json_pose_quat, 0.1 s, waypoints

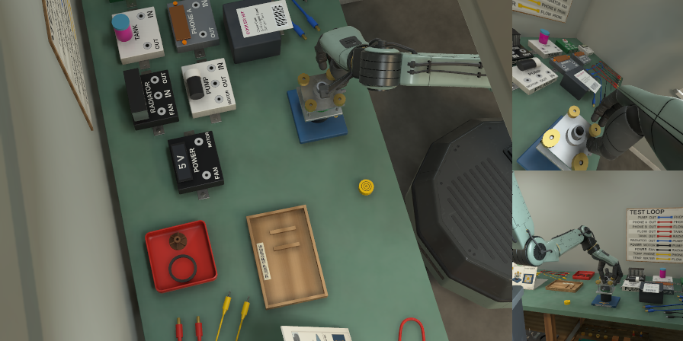R 488 -367 136, 0 0 -100, -24 -97 0, 32, tips 19 31 149, 31 81 150, 8 82 150, -14 50 77. Base. Camera 1046 186 1591, -20 -29 -94, -84 54 1
{"arm": {"position": [0.488, -0.367, 0.136], "rotation": [0.001, 0.993, -0.122, 0.000], "gripper": 0.032, "thumb": [0.019, 0.031, 0.149], "index": [0.031, 0.081, 0.150], "middle": [0.008, 0.082, 0.150], "ring": [-0.014, 0.050, 0.077]}, "base": [0.000, 0.000, 0.000]}

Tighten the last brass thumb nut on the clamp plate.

{"arm": {"position": [0.487, -0.367, 0.139], "thumb": [0.019, 0.031, 0.148], "middle": [0.008, 0.081, 0.150], "ring": [-0.014, 0.048, 0.080]}, "base": [-0.001, 0.000, 0.000]}
